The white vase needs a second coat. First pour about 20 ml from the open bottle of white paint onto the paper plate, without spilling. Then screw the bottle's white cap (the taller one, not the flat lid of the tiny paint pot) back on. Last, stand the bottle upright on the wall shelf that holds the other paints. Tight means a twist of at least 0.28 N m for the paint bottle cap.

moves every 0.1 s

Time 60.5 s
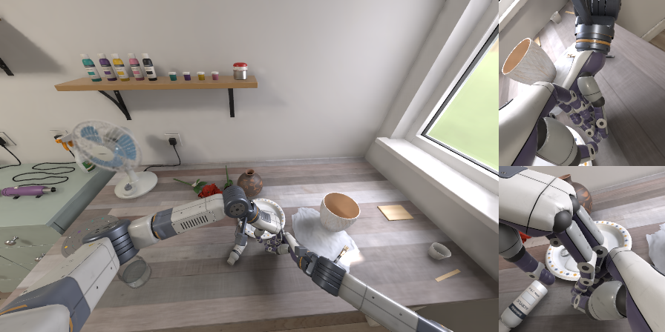C539 R518652325423562514519502598000t515542625i521552626m504553625r488551621l472553609e614615241 L517640326501600501400501506032t515477625i524430625m506430625r490459566l479461560e415601304 E504538

Rt502520492i499487495m500495498 L501501500500536500500m500498501
R500500500500499500500t502513495i499492497m500497498 L501501499500538500500
R500500500t501503499i499496499m501500500 L500500500500538500500m500500501
Rt501501499i500497499 L500500500500538500500m500501500
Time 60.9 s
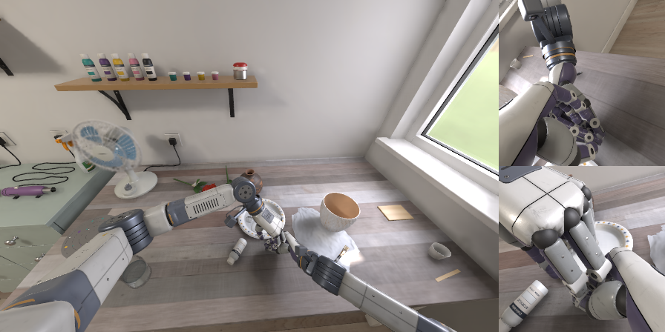C539 R518652325423562513518501598000t514544624i521553626m504552625r488551621l472553609e614614242 L517641326501600501417501555033t515477625i524430625m506428626r490459566l479461560e422597309 E504538

R500501500500499499500t501502499 L500500500500538500500m500502499
L501500500500538501500
R501500500500499500500m499500500 L501500499500535501500
L501500499500529500500
